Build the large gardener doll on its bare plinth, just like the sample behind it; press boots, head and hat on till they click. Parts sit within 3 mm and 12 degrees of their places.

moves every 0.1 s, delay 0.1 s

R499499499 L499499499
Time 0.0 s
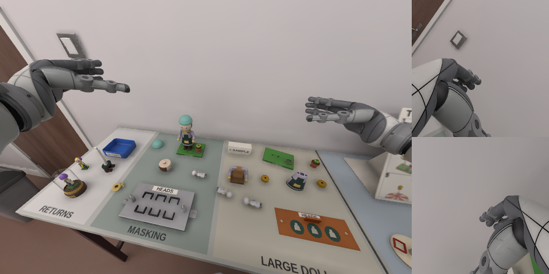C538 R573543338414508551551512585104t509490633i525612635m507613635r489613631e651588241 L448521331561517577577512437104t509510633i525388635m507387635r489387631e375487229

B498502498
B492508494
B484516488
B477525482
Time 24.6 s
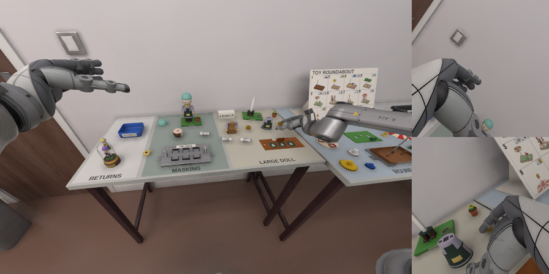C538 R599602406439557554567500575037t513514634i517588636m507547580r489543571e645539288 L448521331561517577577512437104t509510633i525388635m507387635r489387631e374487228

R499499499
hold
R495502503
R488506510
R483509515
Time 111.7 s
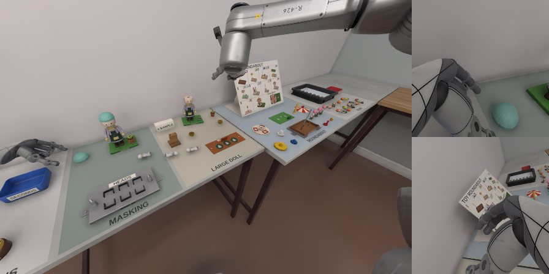C538 R520541408452558566581500559063t512511633i526590635m506591635r489543571e595493316 L352604350566571526541495409047t512492634i516406636m507453580r490456571e349535235

R558506484499480500500
R556508485499481500500
R551509486500483500500e546522461
R543509488500485501500
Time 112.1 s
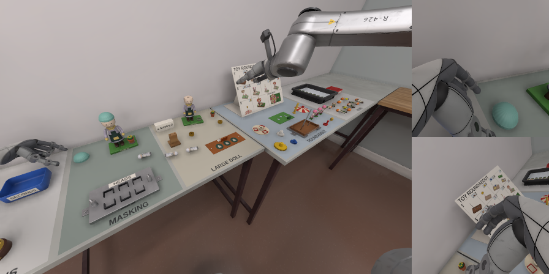C538 R543543401436558550562500579063t512511633i526590635m506591635r489543571e624502300 L352604350566571526541495409047t512492634i516406636m507453580r490456571e349535235

R535508491500488501500
R528506494500491501500
R516503496500495500500
hold
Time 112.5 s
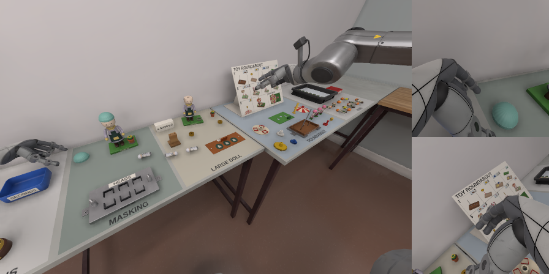C538 R557546397428558539547500588063t512511633i526590635m506591635r489543571e636509288 L352604350566571526541495409047t512492634i516406636m507453580r490456571e348535235

hold
hold
hold
hold
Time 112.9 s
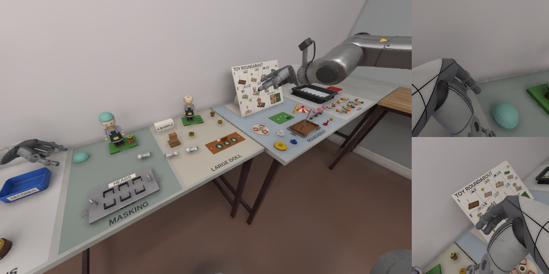C538 R558547397428558537546500589063t512511633i526590635m506591635r489543571e637510287 L352604350566571526541495409047t512492634i516406636m507453580r490456571e349535235

hold
R500500499
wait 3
L510504503
L518509506
L522511508
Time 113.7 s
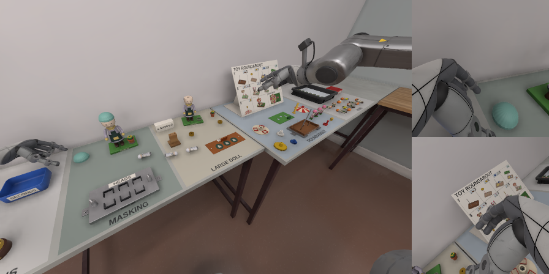C538 R558547397428558537546500589063t512511633i526590635m506591635r489543571e637510288 L353604351566571526541495409047t512492634i516406636m507453580r490456571e349535235

L520510508
L518508506
L515506505
R501499498 L512503504500500500500
